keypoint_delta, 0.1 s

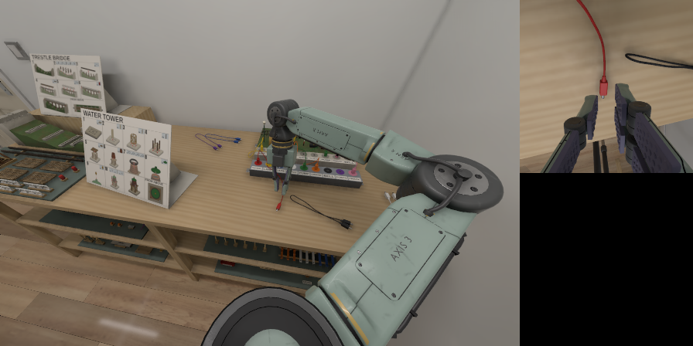R 73 444 408, 3 97 -24, 92 -12 -37, 18. Base. Camera 532, 0 68 73, 100 0 0

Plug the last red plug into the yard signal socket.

R502502499499500496499499496 B500500500
